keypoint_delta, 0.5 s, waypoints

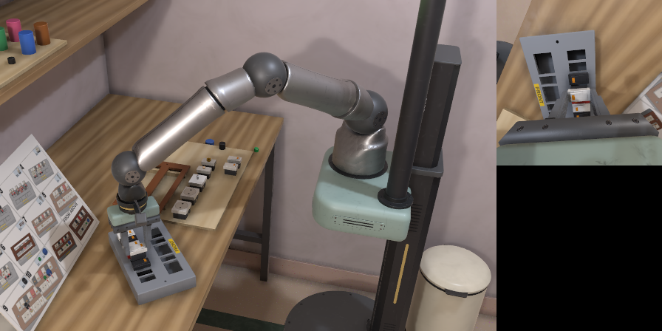R -245 918 1087, 0 100 1, -89 0 -45, 41. Base. Camera 996, 1 53 85, 100 -2 0

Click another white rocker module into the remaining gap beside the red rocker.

R499506500491501496508500505 B500500500
